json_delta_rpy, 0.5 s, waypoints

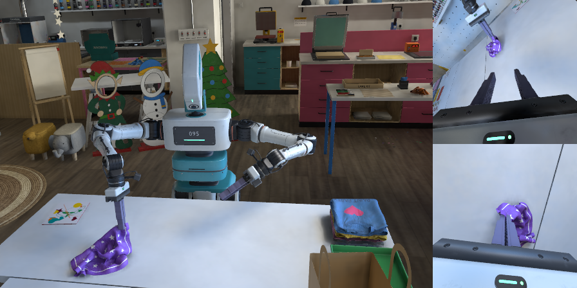R 625 -214 874, 21 7 -98, 98 -3 20, 3. L 509 180 956, 30 -80 -52, -85 2 -53, 51. Base. Camera 1928 372 1725, -92 -14 -35, -13 99 -4

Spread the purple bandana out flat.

{"right": {"position": {"x": -12.5, "y": 9.8, "z": 86.9}, "rotation": {"roll": 2.2, "pitch": -5.3, "yaw": 0.8}, "grip": 0.03}, "left": {"position": {"x": 0.1, "y": 0.1, "z": -0.3}}}
